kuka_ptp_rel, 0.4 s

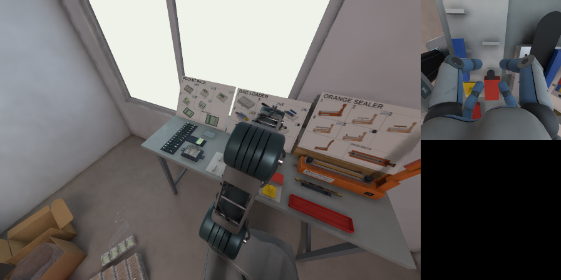R joints -66 87 12 105 -1 62 42, 467 21 946, 1 0 -100, 46 -89 0, 56, tips 0 -37 158, 38 0 158, 0 37 157, -37 0 157. Torso joints 546. Base. Camera 20 175 1520, 69 11 -71, 15 -99 0

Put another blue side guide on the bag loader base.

PTP_REL {A1 -6.52, A2 6.05, A3 -9.38, A4 12.37, A5 0.04, A6 -2.96, A7 0.42}
GRIP(55.6)
